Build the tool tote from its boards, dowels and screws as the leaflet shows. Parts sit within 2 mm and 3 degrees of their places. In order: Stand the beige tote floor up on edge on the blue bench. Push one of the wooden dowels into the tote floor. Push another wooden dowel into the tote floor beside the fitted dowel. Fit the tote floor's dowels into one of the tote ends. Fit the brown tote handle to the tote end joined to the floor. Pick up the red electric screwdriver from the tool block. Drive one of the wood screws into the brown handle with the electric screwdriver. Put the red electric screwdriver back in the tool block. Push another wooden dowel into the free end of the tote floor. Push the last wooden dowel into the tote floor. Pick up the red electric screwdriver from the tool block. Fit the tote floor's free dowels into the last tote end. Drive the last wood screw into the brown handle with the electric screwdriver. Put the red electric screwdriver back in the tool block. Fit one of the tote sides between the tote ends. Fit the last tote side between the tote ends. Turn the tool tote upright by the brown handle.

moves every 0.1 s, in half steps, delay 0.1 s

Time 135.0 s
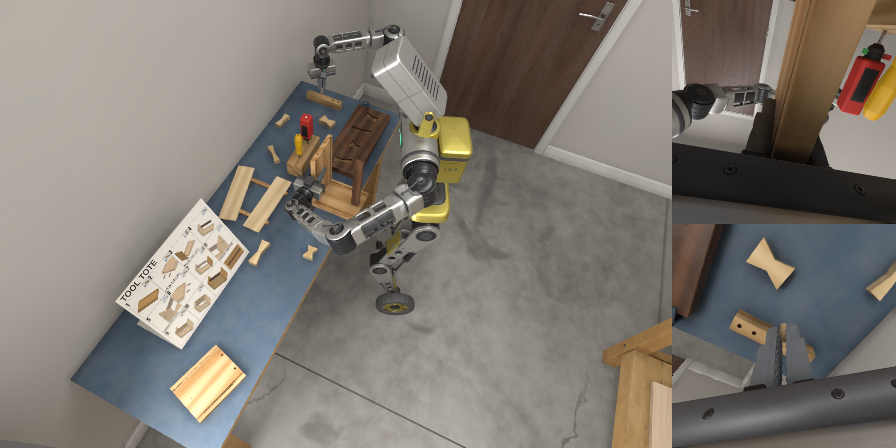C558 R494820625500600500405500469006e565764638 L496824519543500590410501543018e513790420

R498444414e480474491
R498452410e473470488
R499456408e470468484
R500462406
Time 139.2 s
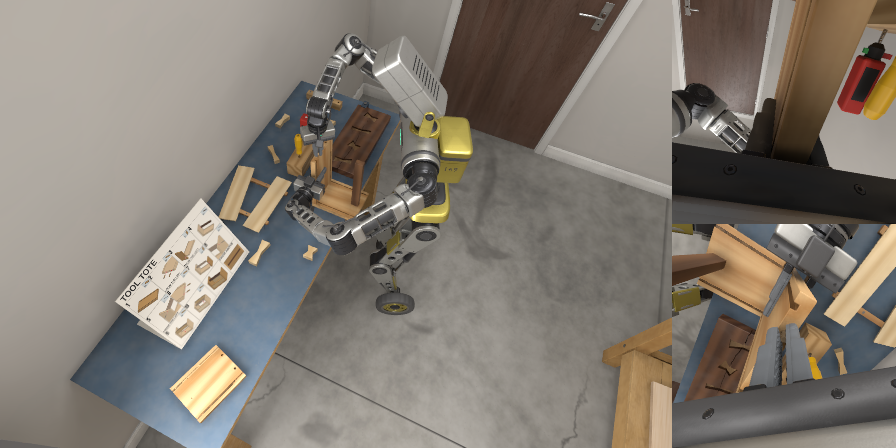C558 R493795511500600498405499469006e519736579 L496824518543499590410501543018e513790420

hold
hold
R500496500
R500476504
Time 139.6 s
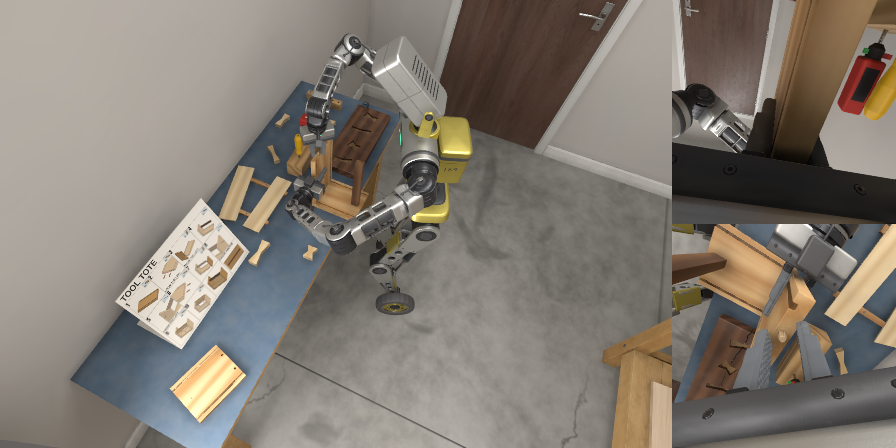C558 R493795511501600499405500469026e519736578 L496824519543500590410501543018e513790420

R500456515
R500464546
R498484578e523494567
R499498598e529500583
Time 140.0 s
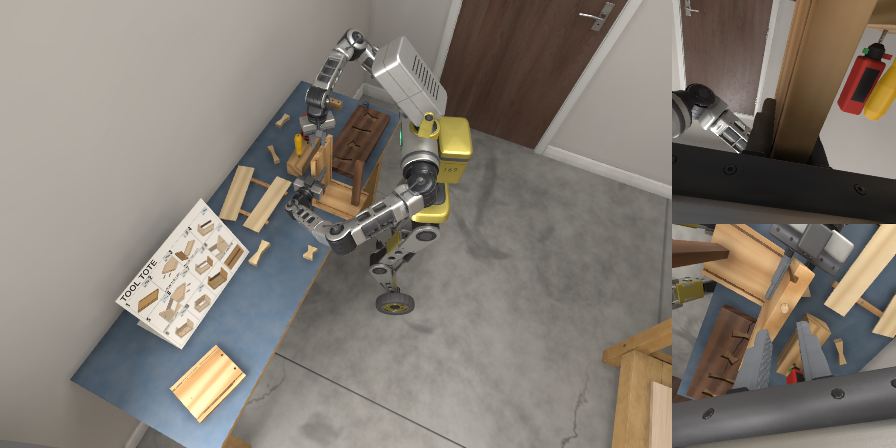C558 R492789521500600498405500469026e523733587 L496824519543500590410501543018e513790420

R500504605e534510587
R499506607e537516584
R500506605
R500508605
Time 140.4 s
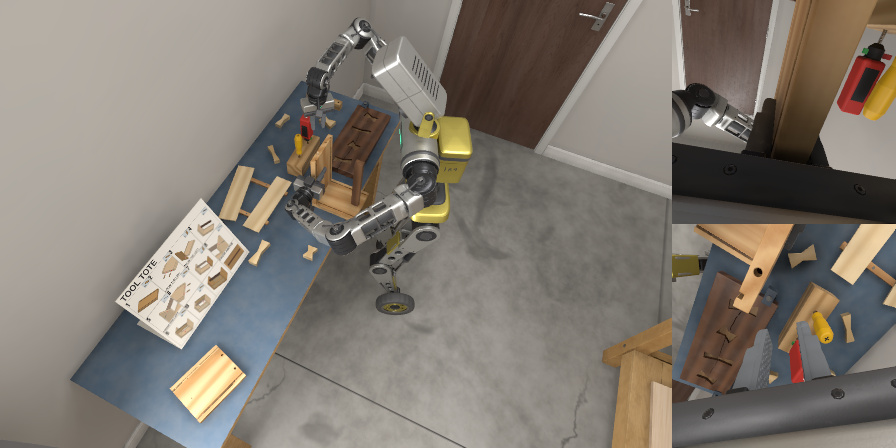C558 R492790544500600498405500469026e531737606 L496824519543500590410501543018e513790420

R498516604
R497524601
R496528599502498501500e544528554
R494536598e544530550
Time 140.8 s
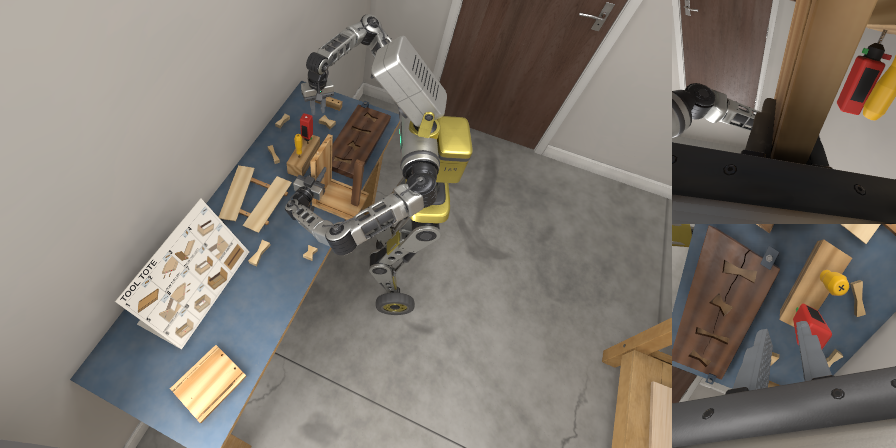C558 R492794567500600498405500469026e541744620 L496824519543500590410501543018e513790420

R495542596e542534545
R495546596
R493546595
R494546593
